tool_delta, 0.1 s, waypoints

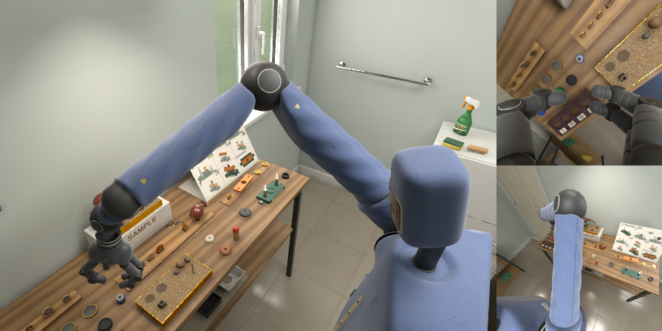R -392 812 563, -18 98 0, 98 18 9, 36, tips 0 -30 159, 15 28 160, -15 28 160. Base. Camera 995, 0 58 82, 100 0 0

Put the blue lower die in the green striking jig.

R512496524498501518499t500500500i500500500m500500500 B500500500
